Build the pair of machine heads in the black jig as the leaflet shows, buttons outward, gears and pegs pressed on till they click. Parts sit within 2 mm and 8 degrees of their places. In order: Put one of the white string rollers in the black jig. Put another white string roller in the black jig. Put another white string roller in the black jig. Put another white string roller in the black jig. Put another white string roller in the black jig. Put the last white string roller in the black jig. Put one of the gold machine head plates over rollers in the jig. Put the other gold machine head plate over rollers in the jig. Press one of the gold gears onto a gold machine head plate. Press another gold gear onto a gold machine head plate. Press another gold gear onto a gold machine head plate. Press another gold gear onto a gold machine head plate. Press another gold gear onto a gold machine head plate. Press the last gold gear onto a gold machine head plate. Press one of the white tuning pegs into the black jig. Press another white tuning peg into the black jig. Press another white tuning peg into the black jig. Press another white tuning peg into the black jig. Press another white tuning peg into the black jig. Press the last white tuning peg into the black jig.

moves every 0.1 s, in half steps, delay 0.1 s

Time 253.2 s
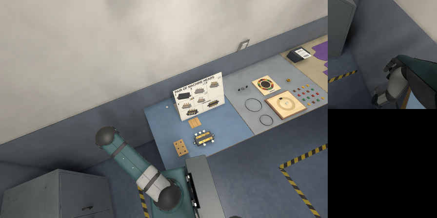C560 R409784300500600500425500567034t515513609i515581610m507544574e420645297

R494508578498522503500
R495510598497526505500
R504510610497530505500
R511510618497530505500
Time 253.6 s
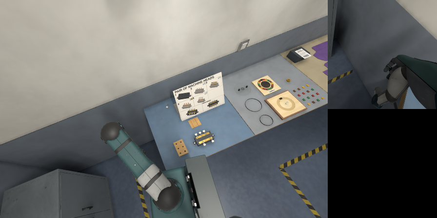C560 R407786319496600498438499579034t515513609i515581610m507544574e428646304

R519510620497530505500
R526510620498530506500
R535508617498530506500
R542508614498528506500
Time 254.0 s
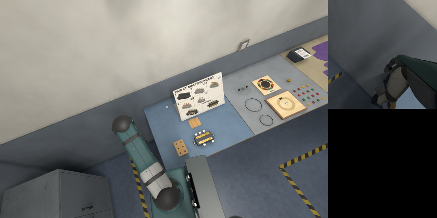C560 R411788344492600497458500591034t515513609i515581610m507544574e438649313

R548508613499528504500
R553510612499528504500
R558510608501526506500
R564508602501526506500
